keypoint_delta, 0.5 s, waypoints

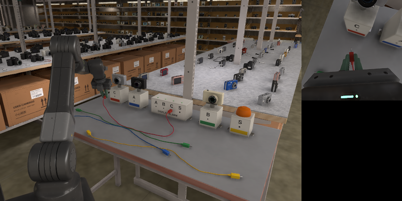R -281 482 1358, 7 91 41, 99 0 -16, 13. Base. Camera 570, 0 35 94, 100 0 0

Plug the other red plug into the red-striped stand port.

R475502522549499493519499484 B500500500
